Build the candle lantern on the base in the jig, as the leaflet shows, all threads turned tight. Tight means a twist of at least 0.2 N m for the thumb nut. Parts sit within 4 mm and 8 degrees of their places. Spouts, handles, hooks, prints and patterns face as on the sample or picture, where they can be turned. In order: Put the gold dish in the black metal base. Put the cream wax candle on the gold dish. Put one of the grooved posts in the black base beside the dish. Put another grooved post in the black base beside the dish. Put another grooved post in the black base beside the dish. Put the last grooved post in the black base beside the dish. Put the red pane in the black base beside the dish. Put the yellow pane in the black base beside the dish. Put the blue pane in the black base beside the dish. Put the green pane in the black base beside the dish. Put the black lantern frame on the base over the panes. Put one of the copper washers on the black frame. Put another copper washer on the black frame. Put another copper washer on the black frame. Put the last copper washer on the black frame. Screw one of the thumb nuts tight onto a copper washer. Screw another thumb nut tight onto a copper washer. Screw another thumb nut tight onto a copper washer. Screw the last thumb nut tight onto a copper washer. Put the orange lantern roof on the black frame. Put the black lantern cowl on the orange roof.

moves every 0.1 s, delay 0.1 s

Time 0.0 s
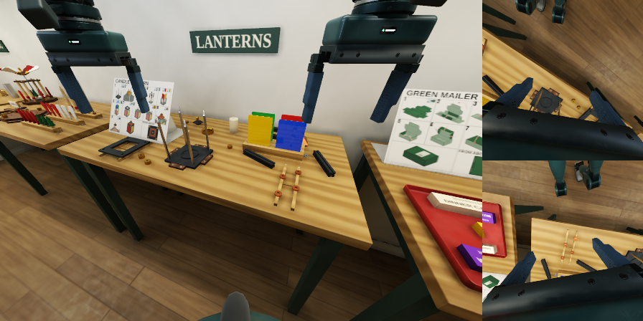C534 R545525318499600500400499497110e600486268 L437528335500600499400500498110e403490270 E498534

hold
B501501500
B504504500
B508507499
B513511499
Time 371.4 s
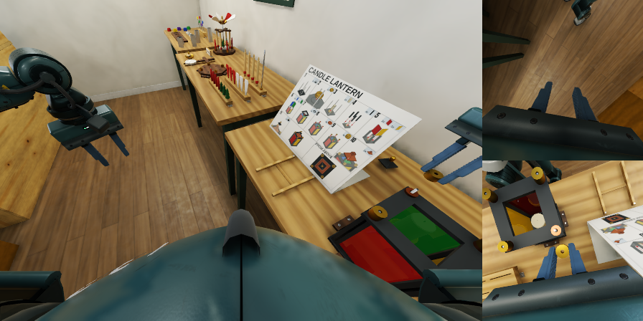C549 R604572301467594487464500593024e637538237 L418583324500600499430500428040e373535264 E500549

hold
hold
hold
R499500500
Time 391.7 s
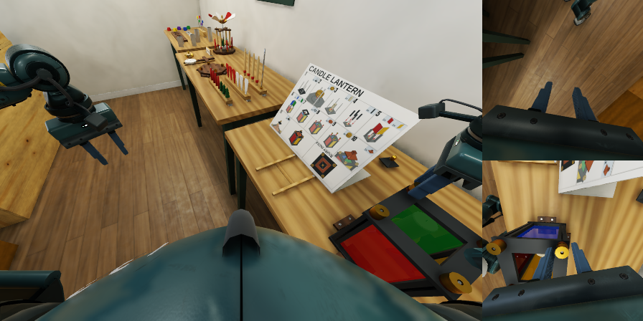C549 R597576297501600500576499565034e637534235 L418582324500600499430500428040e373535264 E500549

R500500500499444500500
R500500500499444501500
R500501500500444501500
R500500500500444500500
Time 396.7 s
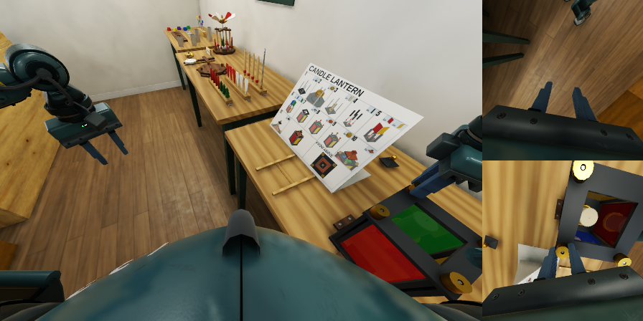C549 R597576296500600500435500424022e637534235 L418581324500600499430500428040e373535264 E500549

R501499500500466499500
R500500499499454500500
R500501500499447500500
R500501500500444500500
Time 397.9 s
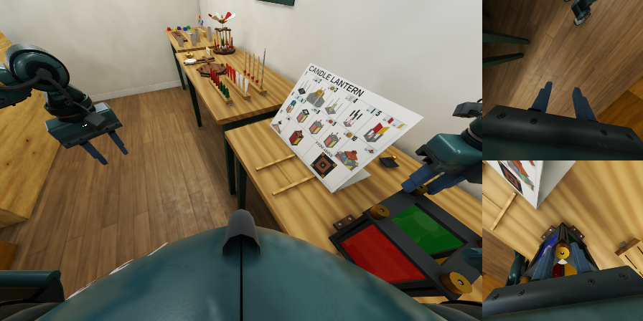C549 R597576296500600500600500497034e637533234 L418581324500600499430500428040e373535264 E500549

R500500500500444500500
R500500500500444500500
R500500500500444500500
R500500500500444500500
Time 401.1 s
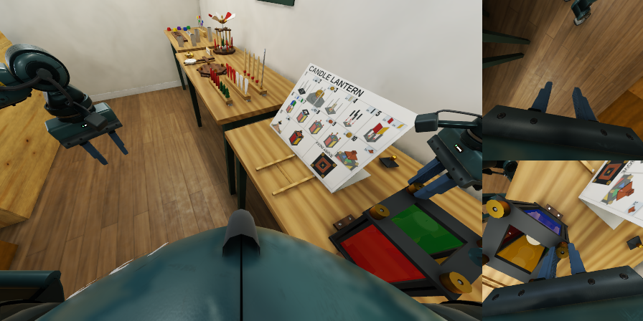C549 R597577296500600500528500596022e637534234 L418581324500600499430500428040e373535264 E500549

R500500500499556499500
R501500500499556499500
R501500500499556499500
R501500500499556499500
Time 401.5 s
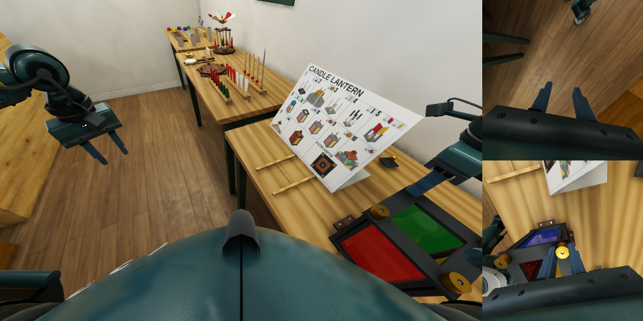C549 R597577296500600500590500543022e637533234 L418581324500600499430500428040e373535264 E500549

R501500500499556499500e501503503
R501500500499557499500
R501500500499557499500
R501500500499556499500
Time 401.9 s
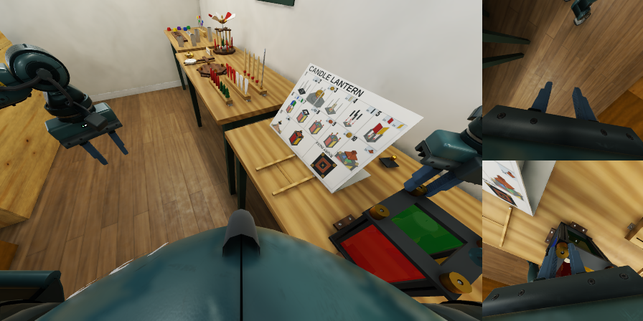C549 R597577296500600499587500450022e637534235 L418582324500600499430500428040e373535264 E500549

R501500500499556499500
R501500500499556499500
R501500500499556499500
R501500500499556499500
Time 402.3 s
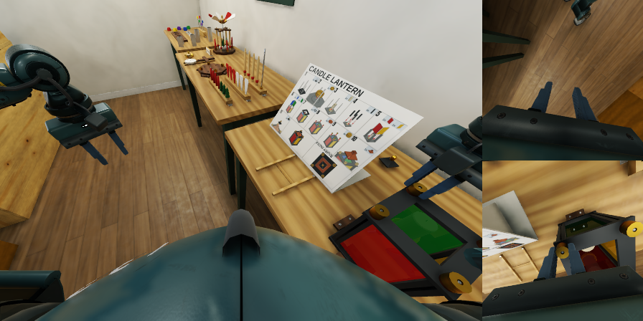C549 R597577296500600500520500402022e637533234 L418582324500600499430500428040e373535264 E500549

R501500500499555499500
R501500500499549499500
R501499500499540499500e501504504
R501499500499524499500
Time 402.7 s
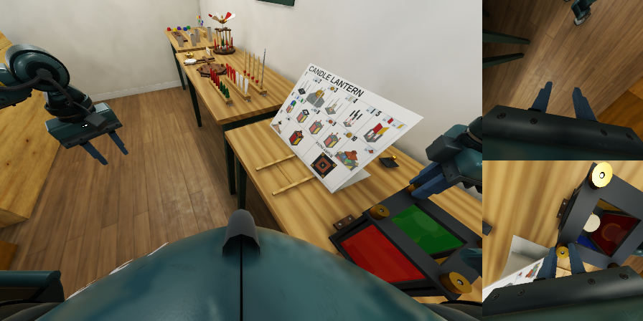C549 R597577296500600500446500416022e637533234 L418582324500600499430500428040e373535264 E500549

hold
hold
hold
R501499500499483500512
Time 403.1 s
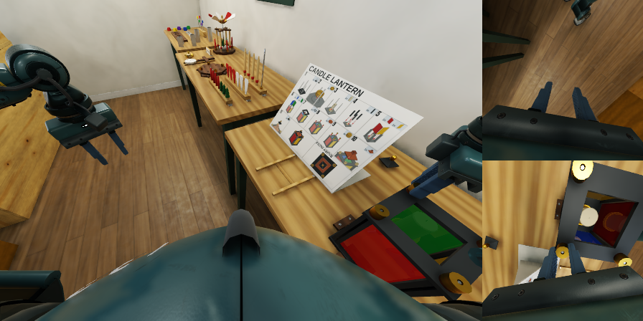C549 R597577296500600500435500424022e637534234 L418582324500600499430500428040e373535264 E500549

R501499500499465500500
R501499500500454499500
R500501500500447500500
R500501500500444500500
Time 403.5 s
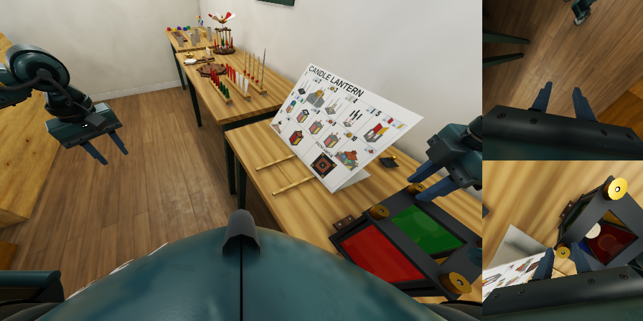C549 R597577296501600500483500401034e637534235 L418582324500600499430500428040e373535264 E500549

R500500500500444500500
R500500500500444500500
R499500500500444500500
R500500500500444500500
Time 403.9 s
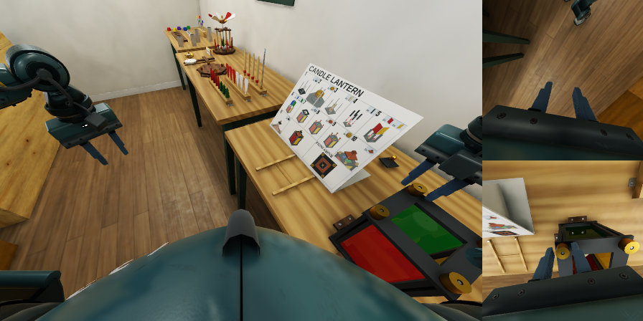C549 R597577297501600500554499416034e637534235 L418582324500600499430500428040e373535264 E500549

R500500500500443500500
R500500500500444500500
R500500500500444500500e501502499
R500500500501444500500
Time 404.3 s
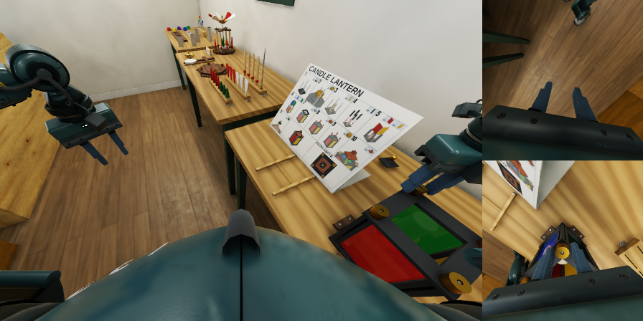C549 R597577297501600500599499486034e637534235 L418582324500600499430500428040e373535264 E500549

R500500500501444500500
R500500499500444500500
R500500500500444500500
R500500500500444500500
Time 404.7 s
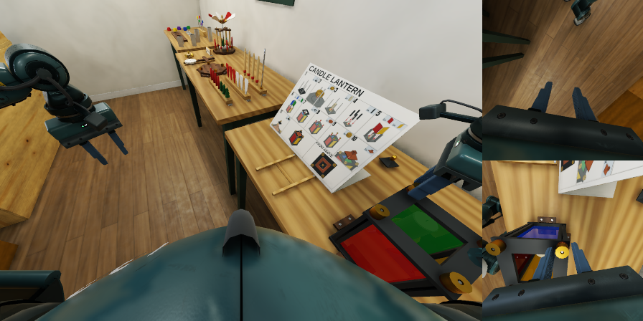C549 R597576296500600501569499573034e637533234 L418581324500600499430500428040e373535264 E500549

R500500500500444500500
R500500500500444500500
R500500500500444500500
R500500500500444500500
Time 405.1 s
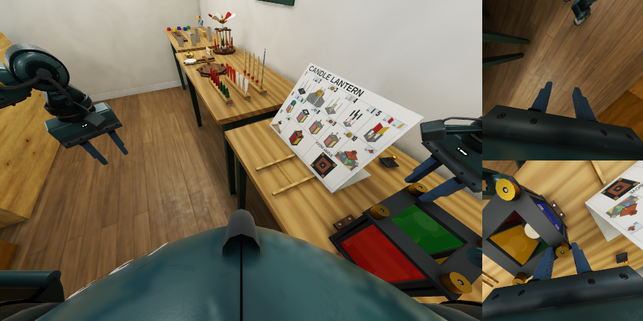C549 R597577296500600500491500600034e637533234 L418581324500600499430500428040e373535264 E500549

R500500500500444500500
R500500500500444500500
R500500500500444500500e501504503
R500500500500444500500
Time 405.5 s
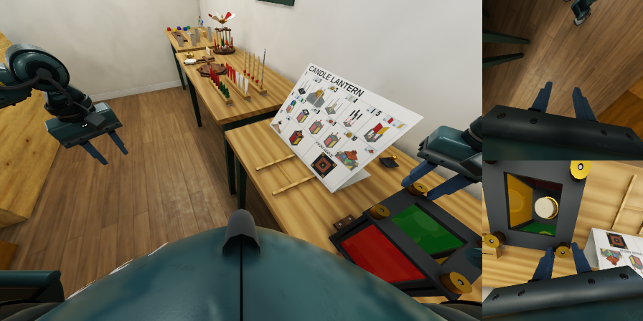C549 R597577296500600500419500559034e637533234 L418581324500600499430500428040e373535264 E500549

R500500500500445500500
R500501500500451500500
R500500500500460500500
R500500500500477500500
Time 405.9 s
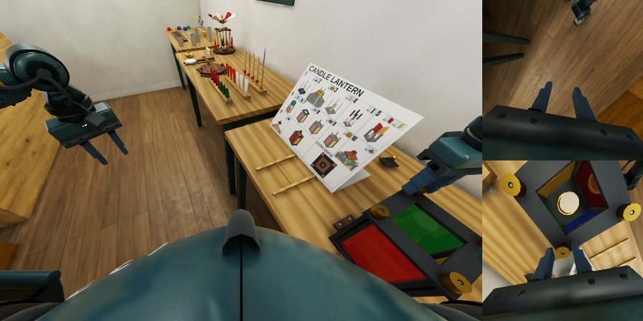C549 R597577296500600499401500486034e637534235 L418581324500600499430500428040e373535264 E500549

R500500500500492500500
hold
hold
R500500500500516500466
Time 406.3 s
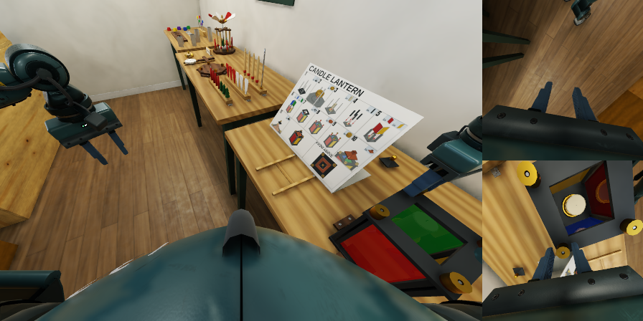C549 R597577296500600499404500472034e637534235 L418581324500600499430500428040e373535264 E500549

R500500500500533500500
R500500500500544500500
R500500500499550499500
R500500500499553499500
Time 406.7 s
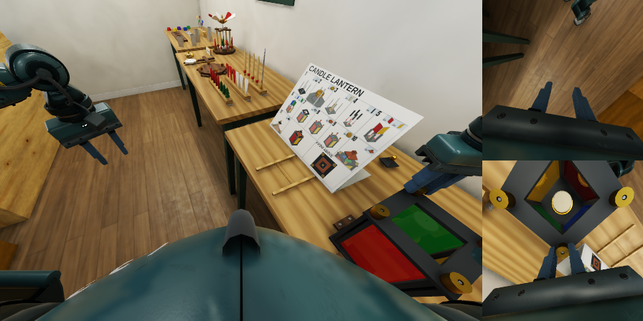C549 R597577296500600499403500524022e637534234 L418581324500600499430500428040e373535264 E500549

R500500500499553500500
R500500500500553499500
R500500500499554499500
R500500500499554500500
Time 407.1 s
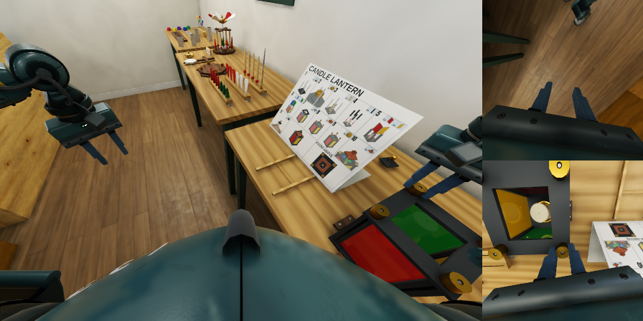C549 R597577296500600499450500586022e637534234 L418581324500600499430500428040e373535264 E500549

R500500500499553500500
R500500500499553499500e501503502
R500500500499553499500
R500500500499553500500
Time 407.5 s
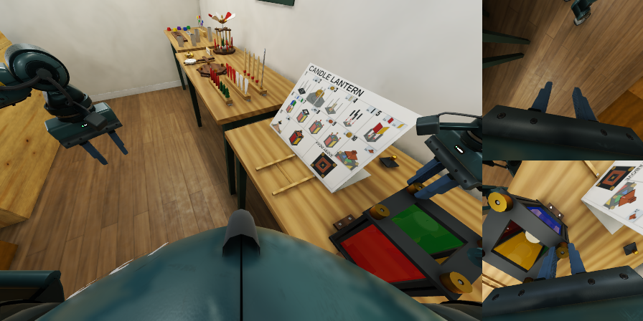C549 R597577296500600500518500598022e637534234 L418581324500600499430500428040e373535264 E500549

R500499500499554500500
R500499500499554500500
R500499500499554500500
R500499500499553500500
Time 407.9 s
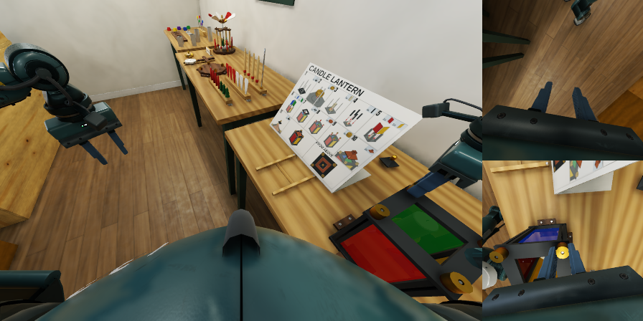C549 R597577296500600500584500554022e637533234 L417581324500600499430500428040e373535264 E500549

R500499500499553500500
R500499500499554500500
R500499500499553500500
R500499500499547500500e501503503
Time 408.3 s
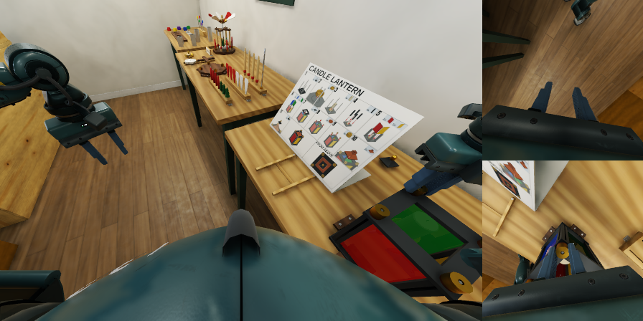C549 R597577296500600500594500467022e637533234 L418581324500600499430500428040e373535264 E500549

R500499500499540500500
R500499500499532500500
R500499500499527500500
R500499500499525500500
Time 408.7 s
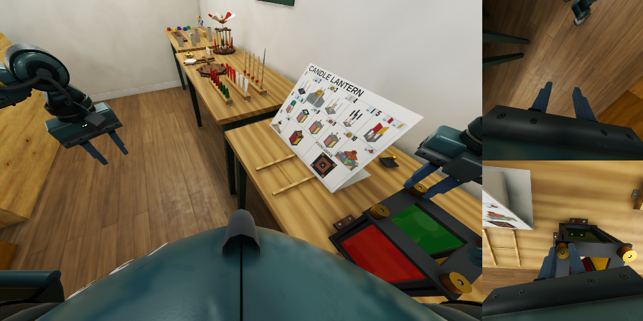C549 R597577296500600500562500422022e637534234 L418581324500600499430500428040e373535264 E500549

R500499500499524500500
R500499500499524500500
R500499500499524500500
R500499500499524500500
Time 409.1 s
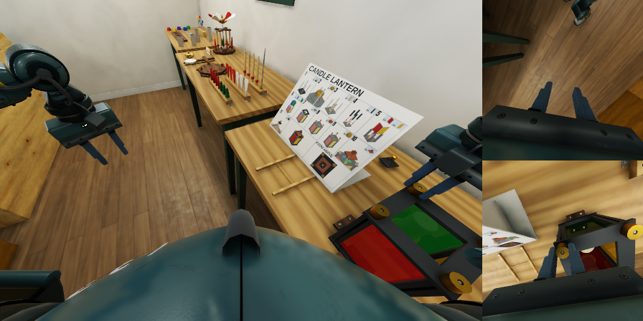C549 R597577296500600500530500404022e637534234 L418581324500600499430500428040e373535264 E500549

R501499500499524500500
R501499500499518500500
R500500500500496500500
hold
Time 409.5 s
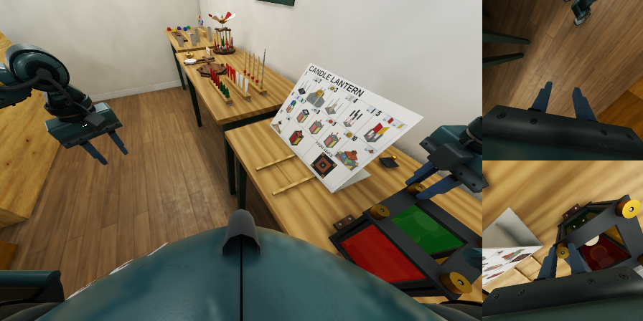C549 R597577296500600500503500400022e637533234 L418581324500600499430500428040e373535264 E500549

hold
hold
hold
R500500500500504500500
R500500500500508500500
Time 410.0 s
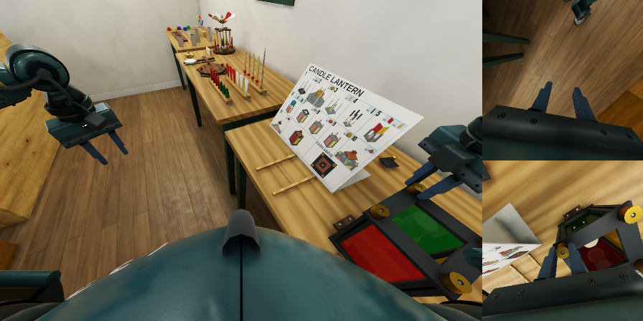C549 R597577296500600500510500401022e637533234 L418581324500600499430500428040e373535264 E500549

R500500500500507500500
hold
hold
R500500500500501500518
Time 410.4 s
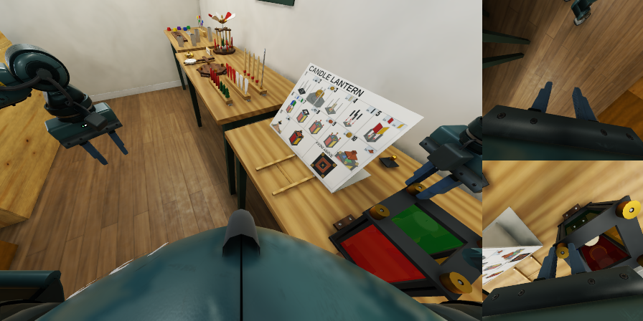C549 R597577296500600500504500400022e637533234 L418581324500600499430500428040e373535264 E500549

hold
hold
hold
hold
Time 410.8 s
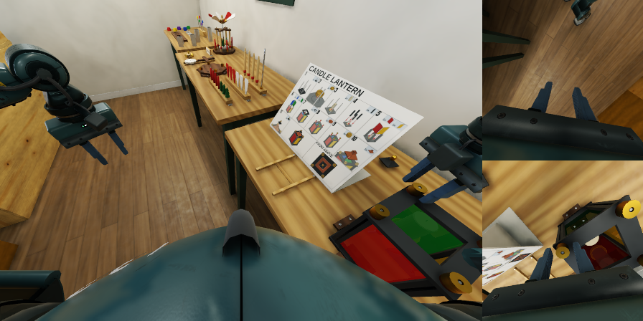C549 R597577296500600500503500400040e637533234 L418581324500600499430500428040e373535264 E500549

hold
R500493500500501500510
R501486500
R504481497500499500500
R509481492500496501500
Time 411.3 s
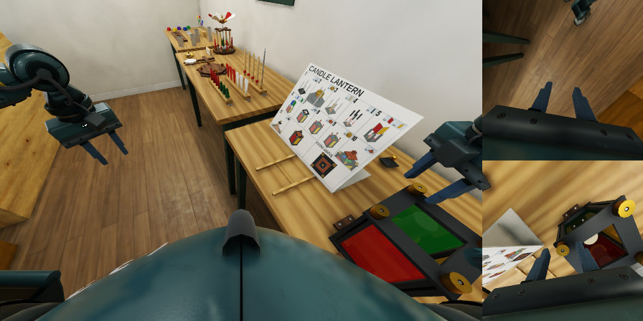C549 R597574296500600500502500400050e637534235 L418581324500600499430500428040e373535264 E500549

R523485481500491502500
R537491470499486502500e489477445
R544496464499481503500e483480441
R546499462499478504500e480487444
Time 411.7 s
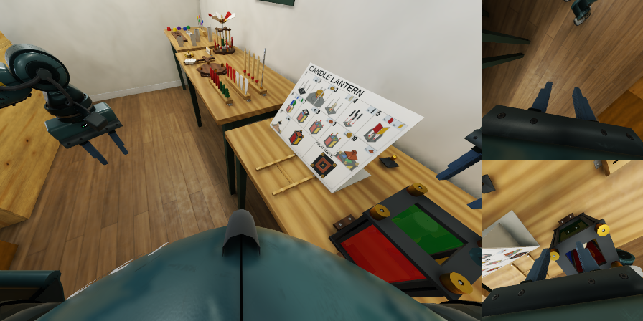C549 R607567288498600499515499401050e635527220 L418581324500600499430500428040e373535264 E500549

R547502461499475504500e480494455
R547504461498472504500
R547508461497470504500e484492475
R547512462496469504500e488492483
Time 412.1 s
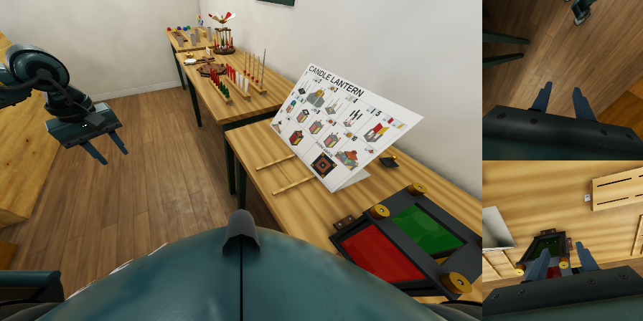C549 R627568271492600496549500413050e626524200 L418581324500600499430500428040e373535264 E500549

R546515462496468503500
R546518462495467503500
R546521462494467502500
R546523463494467501500
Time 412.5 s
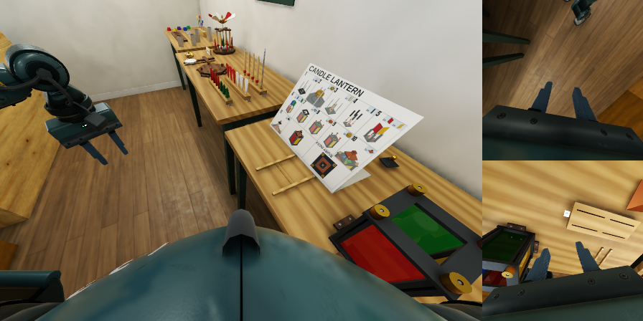C549 R648574253490598485584500445050e622522194 L418581324500600499430500428040e373535264 E500549

R547523464494467501500
R547523464494468501500e502506501
R547524464495469500500
R548524465495470499500
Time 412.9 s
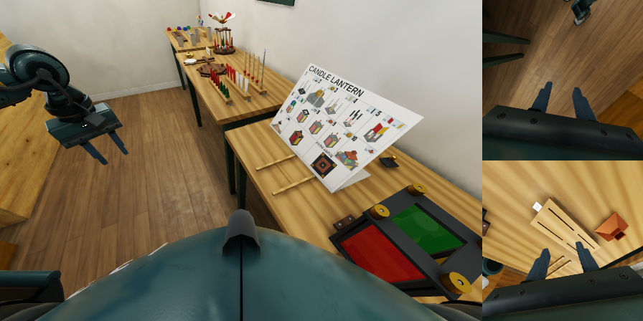C549 R668584236497596473600500490050e622523194 L418582324500600499430500428040e373535264 E500549

R548523466495472498500
R547523467495474498500
R547523467496476498500e506511506
R546521469497479498500e507516507
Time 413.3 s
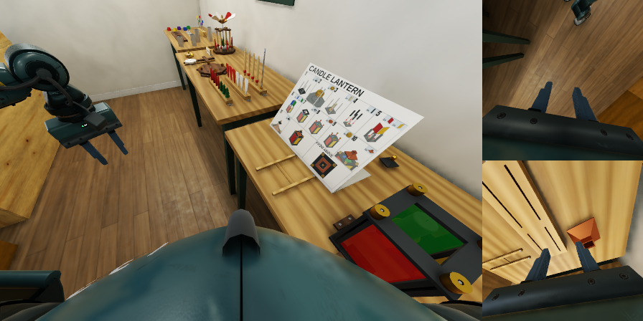C549 R686593222508595468596501527050e624525195 L418581324500600499430500428040e373535264 E500549

R537517475498485498500
R526513484498490498500
R515506493
R506501500500498499500
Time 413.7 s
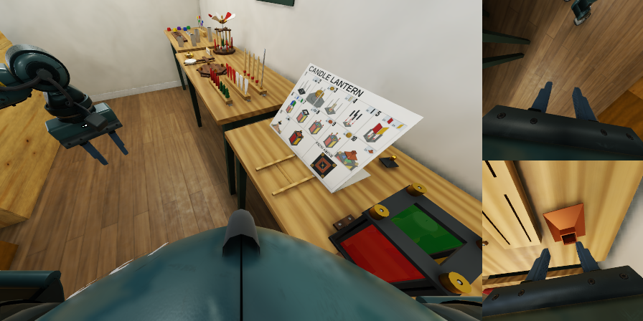C549 R702602208518593468586501551050e626531198 L417582324500600499430500428040e372535264 E500549

R501500502500499499500
hold
hold
R502509504500501500500
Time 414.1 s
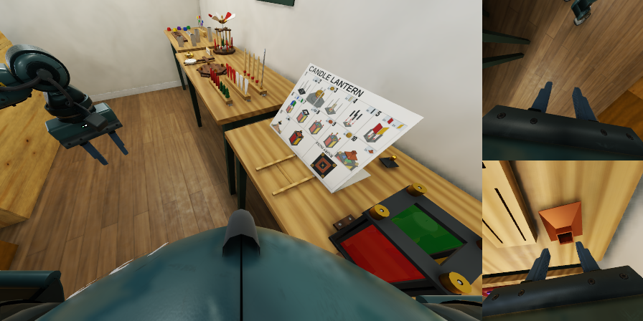C549 R705603208520593468584501554050e627532199 L418582324500600499430500428040e373535264 E500549

R504518507
R504521506
R502517502
R500510500
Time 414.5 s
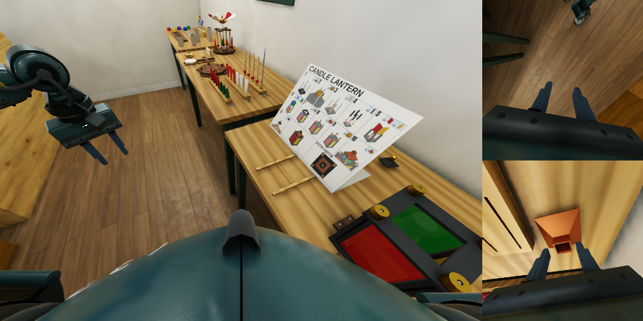C549 R706609209520593467585501553050e629534202 L417582324500600499430499428040e373535264 E500549

hold
hold
hold
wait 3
R500500499
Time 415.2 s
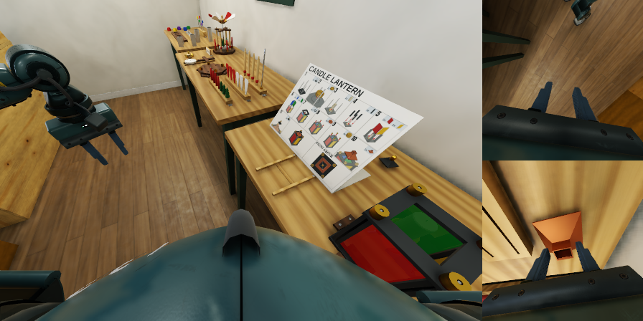C549 R706611209520593468585501553050e629535203 L418582324500600499430500428040e373535264 E500549

hold
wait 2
R500500500500501500460
R500500500500501500460
R500500500500500500460
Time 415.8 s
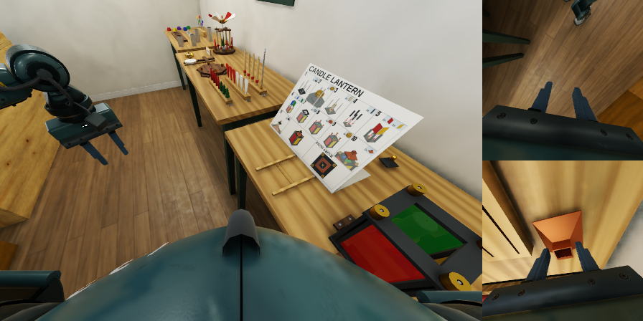C549 R706611209520592467585501553045e629535203 L418582324500600499430500428040e373535264 E500549

R500500500500500500464
hold
hold
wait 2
R500494500
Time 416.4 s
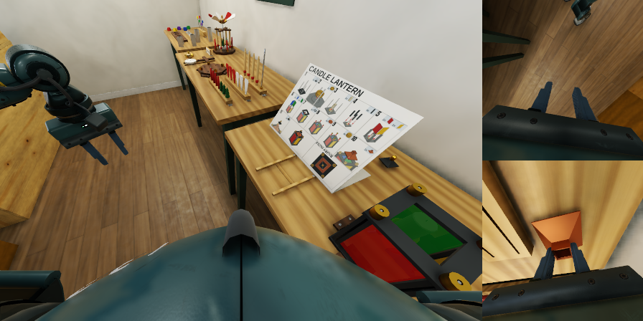C549 R706611209520592467585500552031e629535203 L418582324500600499430500428040e373535264 E500549

R499486500500501500500e497497495
R495476502500503500500
R489467506500505500500
R477463512500509500500
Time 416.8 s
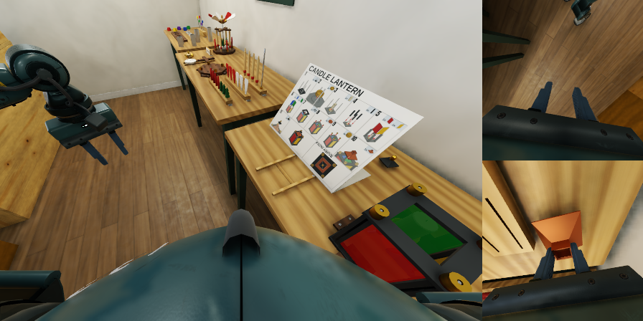C549 R705606210519593467586500551031e628533201 L417582324500600499430499428040e372535264 E500549

R465463518500512500500
R458466522500515500500e488483486
R456470524500517500500e490488489
R455471524500518500500
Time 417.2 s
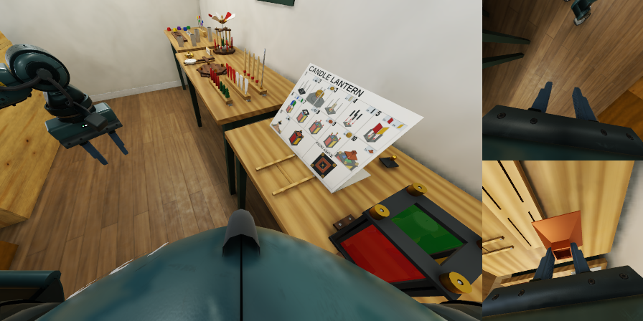C549 R692590217514593465594500535031e624524195 L418582324500600499430499428040e373535264 E500549

R454472524500520501500
R453472525500521501500
R453472525500522500500e494478503
R453473525500523500500e492469507
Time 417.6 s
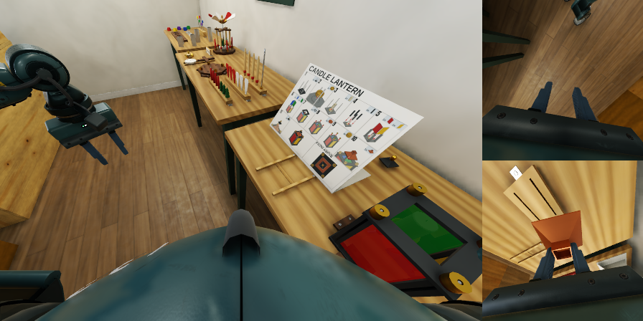C549 R672577228504593462600499507031e621518193 L418581324500600499430499428040e373535264 E500549

R453473525500523501500e493472508
R453473526500524501500e492472509
R453473526500524501500e492476508
R452475527501524501500e493483506
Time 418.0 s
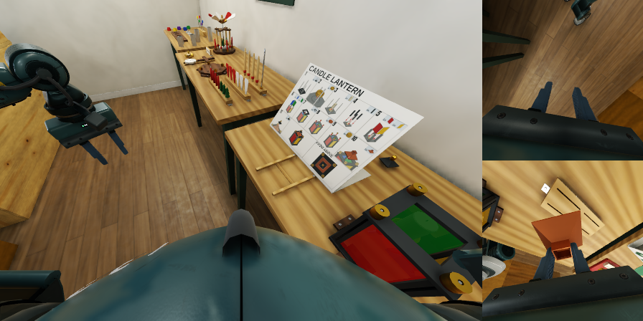C549 R652565239492593463596498473031e617506196 L418581324500600499430499428040e373535264 E500549

R451477527501524501500
R450481528500523501500
R450484529500522501500e499493505
R449489530501521501500e500494506
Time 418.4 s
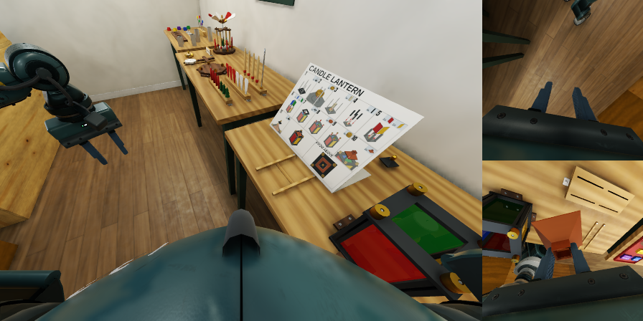C549 R630555251480593469581498442031e614498199 L418581324500600499430499428040e373535264 E500549

R448493530501521501500e498490509
R448497530500520501500e505497511
R448501531500518501500e511502514
R451508529501515501500e514506517
